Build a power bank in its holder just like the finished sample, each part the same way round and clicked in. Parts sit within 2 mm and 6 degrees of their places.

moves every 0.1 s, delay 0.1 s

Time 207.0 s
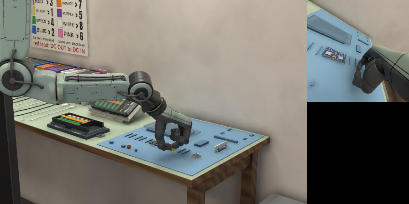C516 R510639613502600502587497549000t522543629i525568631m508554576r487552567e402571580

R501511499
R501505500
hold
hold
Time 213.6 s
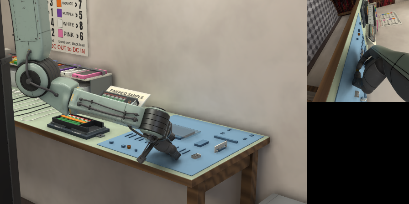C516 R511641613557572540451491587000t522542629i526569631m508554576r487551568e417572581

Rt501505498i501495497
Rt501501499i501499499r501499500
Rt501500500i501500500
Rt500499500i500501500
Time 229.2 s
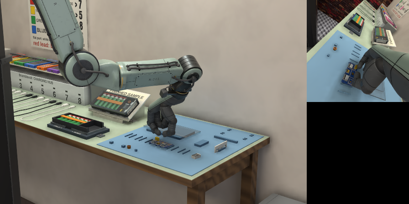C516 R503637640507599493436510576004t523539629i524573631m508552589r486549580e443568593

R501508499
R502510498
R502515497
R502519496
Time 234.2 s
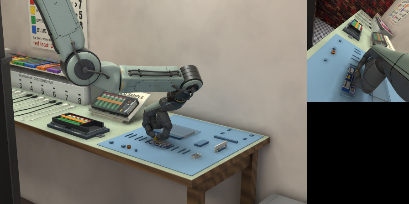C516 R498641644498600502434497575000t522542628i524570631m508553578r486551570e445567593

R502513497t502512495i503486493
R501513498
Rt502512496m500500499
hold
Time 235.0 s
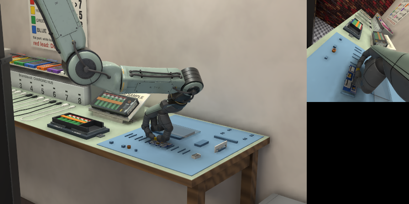C516 R499642644498600502434497575000t523544627i528571630m508553579r486551569e446567593

R497497500
R498496501500500500500t502517491m500500498r500500499
R499496501t504518490i495483489
hold
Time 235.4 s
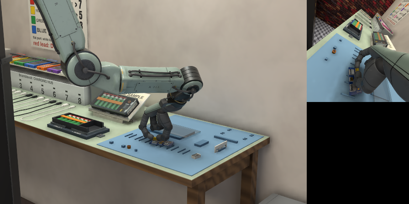C516 R498641643498600502434497575000t521543628i533569631m508553577r486551569e445567593

hold
hold
hold
R497500503
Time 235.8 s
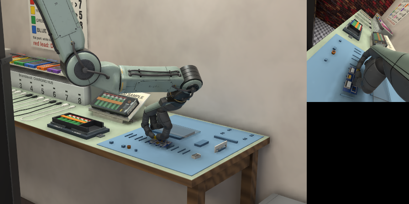C516 R498641644498600502434497575000t521543628i526570632m508553576r486551568e444567593

R494500505
R494500505500502500500
R495501504500504500500
R497502503500503500500
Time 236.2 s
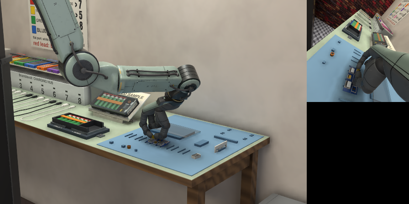C516 R496641645498600502435497576000t521543628i526570632m508553576r486551568e443568593

R498503501
hold
hold
R500501500
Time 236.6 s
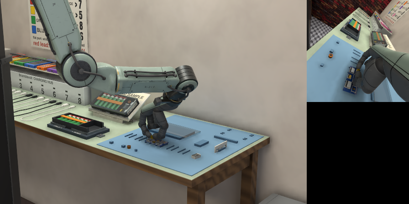C516 R495641646498600502437497578000t521543628i526570632m508553576r486551568e442568592

hold
hold
Rt504514493i501486492r500501499
Rt501505498i500495498r500500499
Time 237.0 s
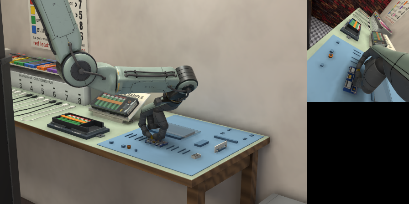C516 R495641646498600502437497578000t521543628i526570632m508553576r486551568e442568592

Rt500499500i500501500r500499500
Rr500499501
hold
Rt500499500i500501500
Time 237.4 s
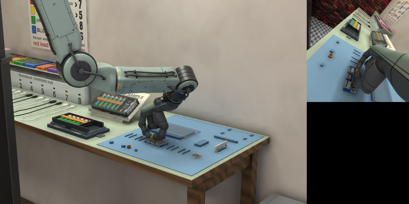C516 R495641646498600502437497578001t521542628i526572632m508553576r486551568e442568592

Rt500497500i500502500
hold
hold
Rt501500500i499501499m500499506r500499505
R500499500i499500499m500500507r500499506
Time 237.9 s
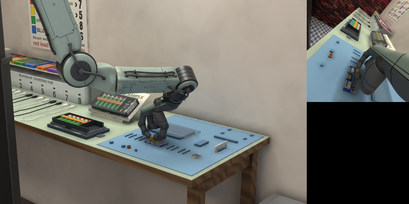C516 R495641646498600502437497578005t521539628i526574632m508553576r486550569e442568592

R500494500i499499499m500500507r500499507
R499487499500501500500i499499499m500500507r500499506
R495481494501504500500m500499506r500499505
R489478488501509501500m500500504
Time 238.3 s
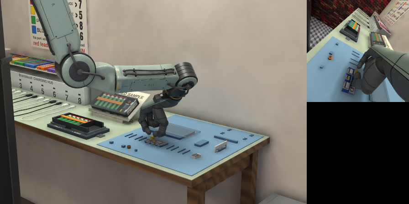C516 R495638646498600502438497579004t522540628i524573631m508552587r486549578e441568592

R480485479502516502500
R473494472503522503500
R472499472504522503500
R476500476503519502500
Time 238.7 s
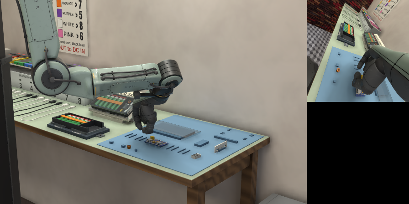C516 R485632636496600507461493592004t522540628i524573630m508553589r486548579e425572584

R484503485502513501500
R493507493501506500500
R498506498
hold
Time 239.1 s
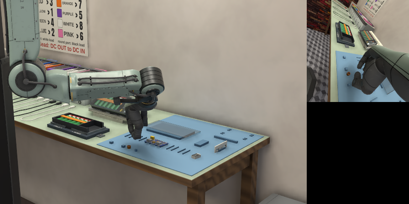C516 R480634630497599510476489596004t522540628i524573630m508553589r486548579e410572581

hold
hold
R494508498
R489516496
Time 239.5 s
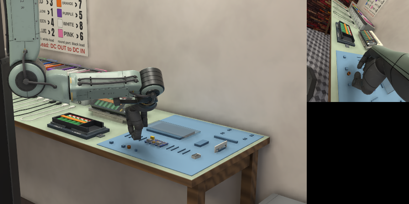C516 R479634630497599510476489596004t522540628i524573630m508553589r486548579e410572581

R490517497
R495514499
R498511499
R499508500
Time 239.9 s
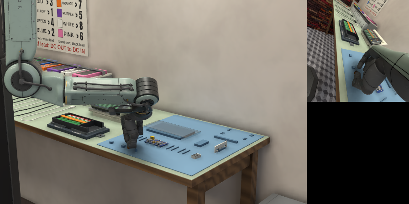C516 R476641629496599510476489596004t522540628i524573630m508553589r486548579e407572580

hold
hold
hold
R500500499t500503500i500497500
Rt500504500i500495500
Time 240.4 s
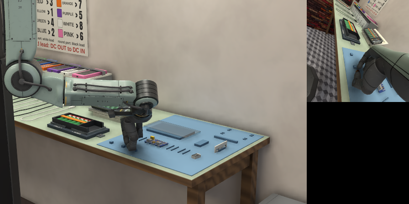C516 R476642629497599510476489596004t522540628i524573630m508553589r486548579e407572580

Rt500504500
Rt500503500i500495500
Rt500498500i500499500
Rt501502499i501497498m500500499r500500499
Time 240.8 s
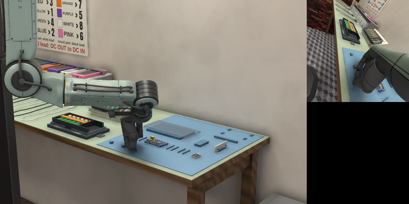C516 R476642629497599510476489596000t522543629i524569631m508553589r486548579e407572580

Rt501506497i501494496m500500496r500500497
Rt501505497i501495497r500500496
R500496500t501507497i501493497m500500496
R500488501m500500496r500500497
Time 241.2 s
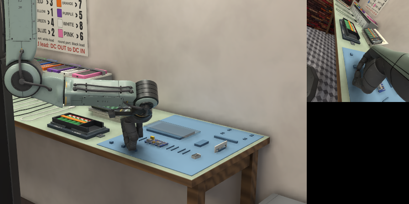C516 R476642629497599510476489596000t522542628i525568630m508553585r486548576e407572580

R507480502500501500500t501508496i502492496m500500496r500500497
R518477505t501509496i502491496m500500496r500501497
R533481509500502500500t501510496i502491495m500500496r500501497
R549490514500503501500
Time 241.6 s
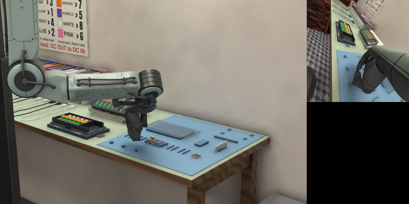C516 R481634631497599510477490597000t523542629i525568631m508553580r486549572e409572580

R553497515t501510495m500501497r500501497
R545501513500502500500
R531505509
R515508504500501499500m500500499r500501498
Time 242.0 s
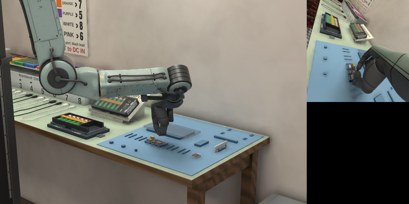C516 R502633637496599510480490598000t522543629i525568631m508554577r486550569e430571584

R505508501
hold
hold
hold
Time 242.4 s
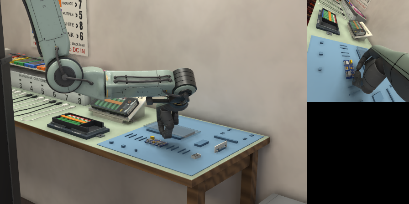C516 R505636637497599510481490598000t522543629i525568631m508554576r486551567e434570585

R500507500
R500512499500499500500
R500511499
R500507500
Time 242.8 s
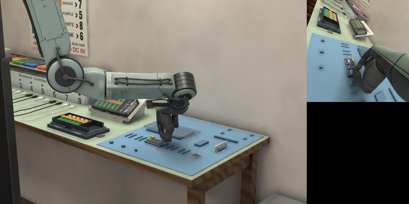C516 R505639637497599510480490597000t522543629i525568631m508554576r486551567e435570586

R500505500
R500503500
hold
hold
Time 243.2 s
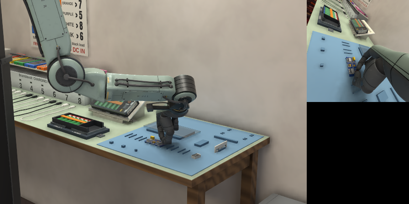C516 R505641637497599510480490597000t522543629i525568631m508554576r486551567e435570586

R500503500t502515492i502486492
R500505499t503518490i503483490
R500508498t503519490i502483489
R500510498r500501500
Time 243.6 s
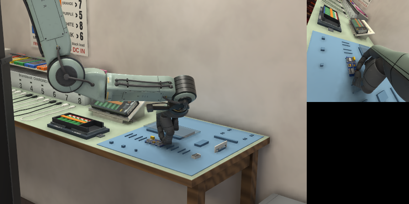C516 R505641637497599510480489597000t522543628i525568631m508554576r486551567e435570586

R500512497
R501514497
hold
hold
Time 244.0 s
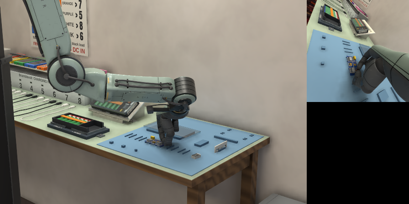C516 R505642637497599511480489597000t523544627i525570630m508554576r486552567e436570586

R499508499
R499504501
R499502501
R499500502
hold
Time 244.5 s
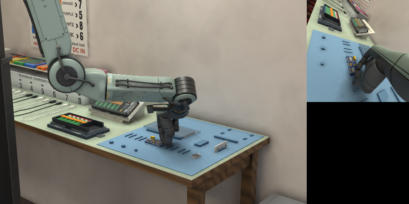C516 R505642637497599510480490597000t523544628i525569631m508554576r486552567e436570586

R499501501
hold
hold
Rt502513493i503485492
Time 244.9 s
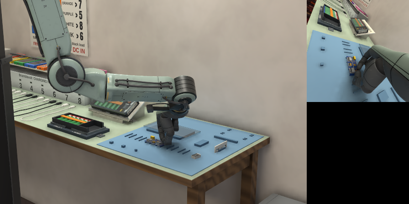C516 R505641637497599510480490597000t523544628i525569631m508554576r486552567e435570586

Rt501505498i501495498
Rt500499500i499500500
Ri497502500
Rt501499500
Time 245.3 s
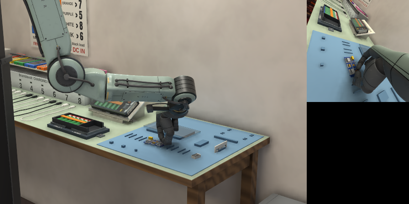C516 R505641637497599510480490597000t522543628i526569631m508554576r486552567e435570586

Rt500498500i499502500
Rt500497500i499503500
Rt500497500i499503500
R500499500m500500501r500499501
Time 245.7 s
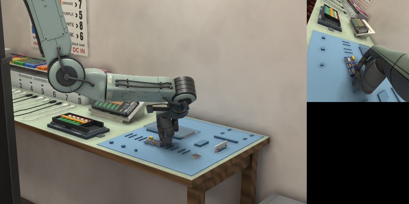C516 R505642637497599510480490597003t522541628i524572631m508554576r486552567e435570586

R500493500t500500501m500499506r500498505
R501486499500499500500m500498509r500497508
R507481493499496500500i500499499m500499509r500498508
R516480485499493500500m500500506r500499506
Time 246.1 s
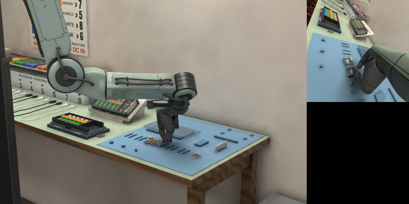C516 R505638637497599510478490597003t523540629i524573631m508552583r486549574e435570586

R528485475498488499500m500501504r500500504
R536493466497484499500
R539498464497483499500m499500502
R538499464497483499500
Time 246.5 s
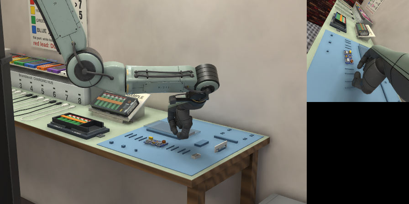C516 R518632625497600506460493591003t523540629i524572630m508553589r486549579e449567586

R532499469497485499500m500500501r500500501
R525499476497488499500
R515502485497493499500
R507505493498497499500
